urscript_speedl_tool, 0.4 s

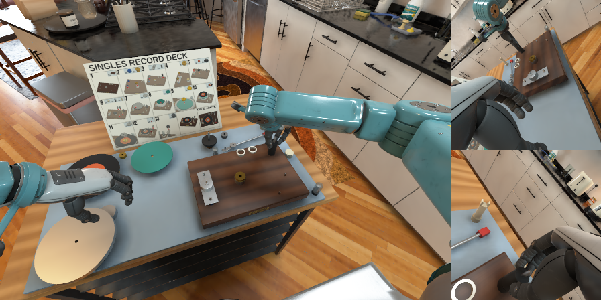R 154 456 435, 0 100 0, 80 0 60, 19, tips 15 30 124, 24 64 125, 7 64 125. L -239 387 183, -1 100 0, -74 0 -67, 50, tips 15 -15 124, 24 -80 125, 6 -79 125. Base. Head -18 49. Camera 560, 0 75 66, 100 0 0

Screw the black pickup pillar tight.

speedl(in_tool([0.002, 0.001, 0.002, 0.00, 0.00, -0.69]), a=5) # right
rq_move(191) # right
set_thumb([-0.007, -0.030, 0.008]) # right
set_index([0.002, 0.017, 0.004]) # right
set_middle([0.000, 0.015, 0.004]) # right
speedl(in_tool([0.000, 0.000, 0.000, 0.00, 0.00, 0.00]), a=5) # left
rq_move(123) # left
set_thumb([0.000, 0.000, 0.000]) # left
set_index([0.000, 0.000, 0.000]) # left
set_middle([0.000, 0.000, 0.000]) # left
set_base([0.000, 0.000, 0.000])
set_head([0.00, 0.00])
